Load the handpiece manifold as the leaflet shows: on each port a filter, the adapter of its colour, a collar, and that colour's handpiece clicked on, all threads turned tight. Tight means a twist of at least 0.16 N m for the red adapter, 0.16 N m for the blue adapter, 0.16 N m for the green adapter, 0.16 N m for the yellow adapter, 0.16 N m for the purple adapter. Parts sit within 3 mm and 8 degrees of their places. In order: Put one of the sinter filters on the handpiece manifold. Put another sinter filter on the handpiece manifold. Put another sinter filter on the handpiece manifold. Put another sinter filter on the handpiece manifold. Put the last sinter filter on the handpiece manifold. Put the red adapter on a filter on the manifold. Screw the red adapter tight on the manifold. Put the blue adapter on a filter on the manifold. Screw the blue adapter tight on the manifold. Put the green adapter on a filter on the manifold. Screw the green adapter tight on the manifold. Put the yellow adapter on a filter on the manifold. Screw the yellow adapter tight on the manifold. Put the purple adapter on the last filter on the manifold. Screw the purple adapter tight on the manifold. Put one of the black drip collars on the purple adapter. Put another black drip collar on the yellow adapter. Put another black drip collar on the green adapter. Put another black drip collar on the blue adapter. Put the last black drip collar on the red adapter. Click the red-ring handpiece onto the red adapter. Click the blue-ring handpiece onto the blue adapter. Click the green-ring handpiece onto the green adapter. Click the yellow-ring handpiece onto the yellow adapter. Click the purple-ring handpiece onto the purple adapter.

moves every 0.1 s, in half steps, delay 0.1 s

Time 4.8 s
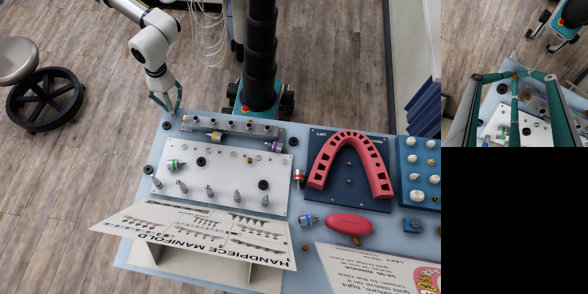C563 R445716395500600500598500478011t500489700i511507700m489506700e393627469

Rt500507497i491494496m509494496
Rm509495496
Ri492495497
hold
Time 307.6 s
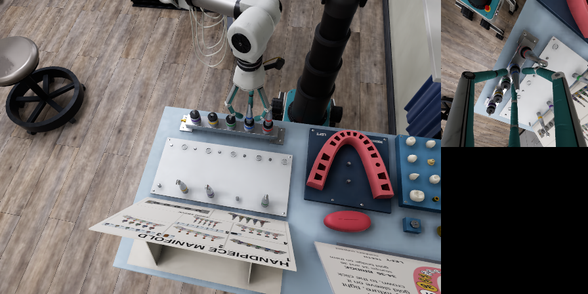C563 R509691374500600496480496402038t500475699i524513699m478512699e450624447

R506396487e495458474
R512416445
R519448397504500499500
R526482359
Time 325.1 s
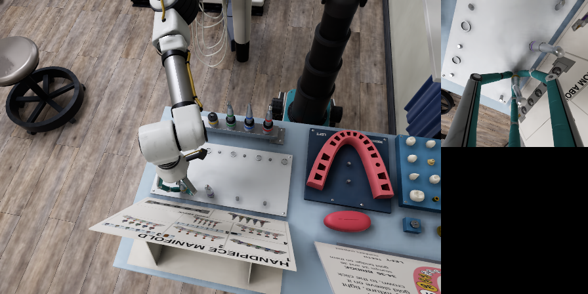C563 R459714325500600500480500402015t500489699i513508700m487508699e465628417

R502468502
R502442502
R506422509
R517410537
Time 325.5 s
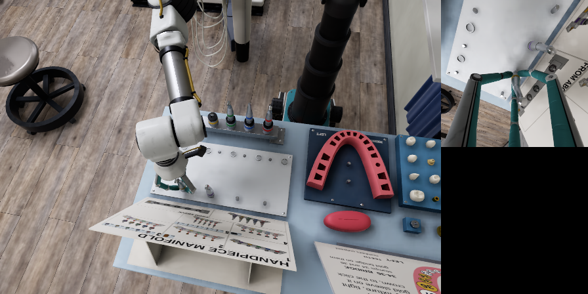C563 R459708325500600500480500402015t500489699i513508700m487508699e464626418

R533414573i492495497m507496498e445470574
R546432613498500500500t500506498i490494496m508495497e433472605
R556452640498500500500t500507498m509495497
R563468655498500498500i490494496
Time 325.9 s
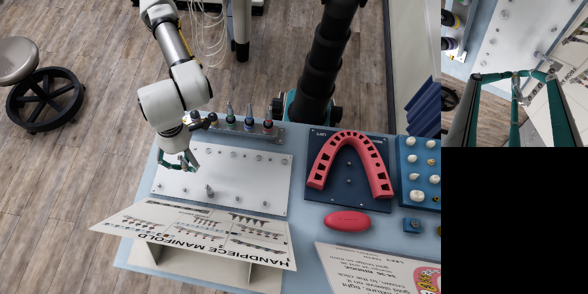C563 R463695335499600499480498402014t500489699i513507700m487508699e456621429

R565472656
R567474656500500498500
R566478650500500498500
R555496624
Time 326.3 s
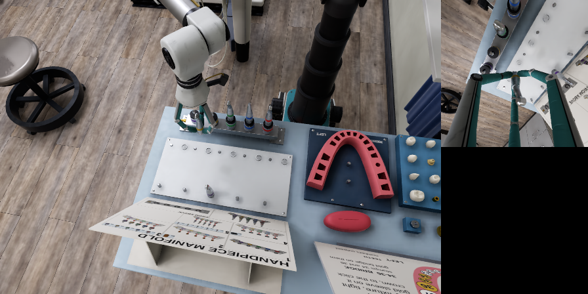C563 R475689365499600496480496402014t500489699i512507699m487508699e446616452

R540516588500500498500
R524520548
R512512520
hold
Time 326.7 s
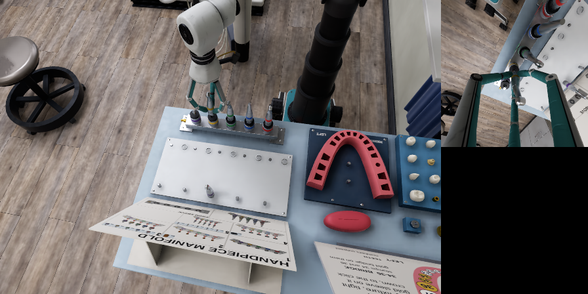C563 R481691380499600495480495402014t500489699i512507699m487508699e443610466

R503500504502500500500
R502498502
hold
hold
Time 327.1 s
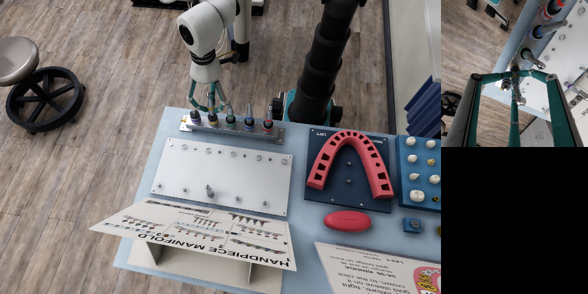C563 R481692380499600496480496402014t500489699i512507699m487508699e443610466

Rt500506498i490495496m509494496
hold
hold
hold
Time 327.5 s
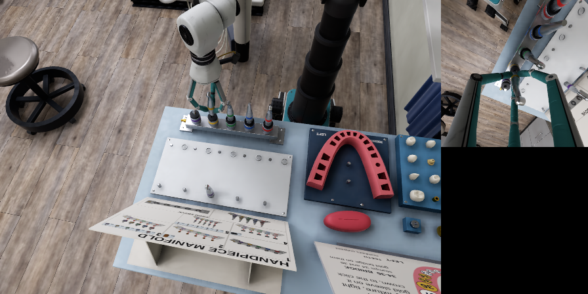C563 R481692380499600496480496402014t500489699i512507699m487507699e443610466

hold
R502498502
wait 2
R502500502
R500504502
R500506502
R503508504
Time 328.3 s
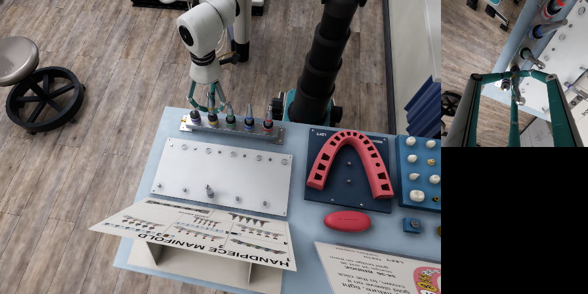C563 R481692380499600496480496402014t500489699i512507699m486507699e443610466

R503510504
R502512502
R502512502
R502510502i491495497m510496497
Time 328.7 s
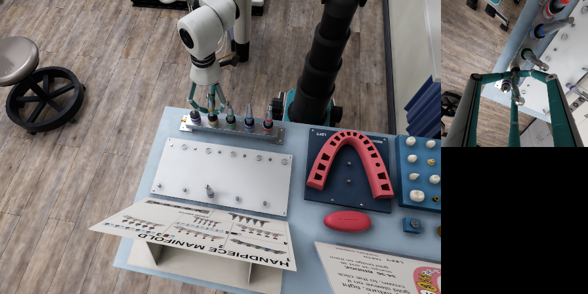C563 R481694380499600496480496402014t500489699i512507699m487507699e443611466

R502510502
R502510502
hold
hold
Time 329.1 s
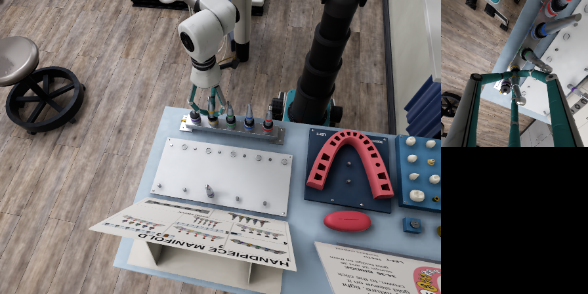C563 R481697380499600496480496402014t500489699i512507699m487508699e444612466

hold
R502500502t500508498i488494496m512493496
R502502502t500513495i481490492m518489492
R502506502t500514495i479489491m520488491
